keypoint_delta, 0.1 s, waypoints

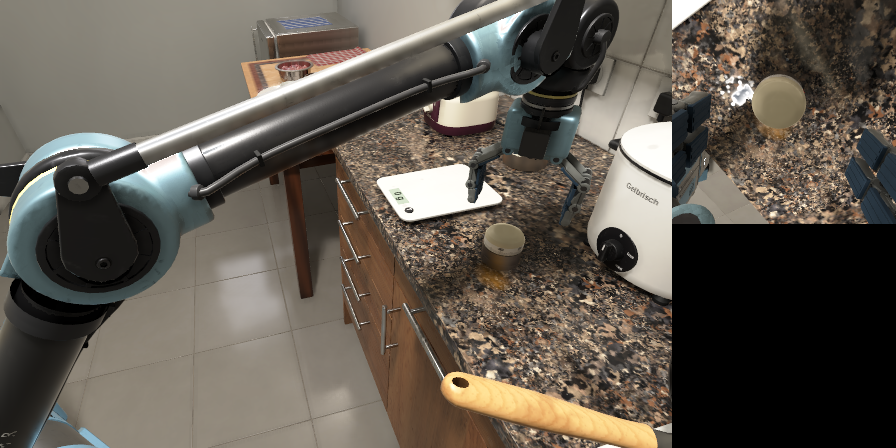R 265 371 532, -1 100 1, 87 1 -49, 120. Camera 488, -3 59 80, 100 5 0

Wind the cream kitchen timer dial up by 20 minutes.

R502507500499500499500500501
